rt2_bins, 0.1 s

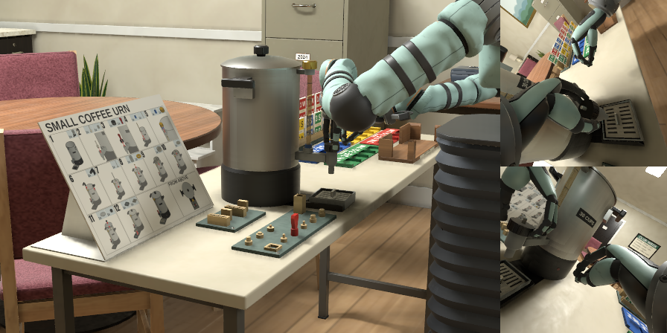R 451 -93 132, 39 38 -84, 86 18 48, 0, tips 11 37 105, 21 40 102, 2 41 103. L 429 42 149, -1 1 -100, -59 81 1, 40, tips 13 -12 105, 20 -64 105, 6 -65 105. Base. Camera -286 1744 548, 47 -85 -24, -88 -48 0

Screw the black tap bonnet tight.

0 128 128 128 128 128 128 255 128 128 128 128 128 128 128 128 128 128 127 129 128 127 170 128 128 128 128 128 128 128 128 128 128 128 128 128
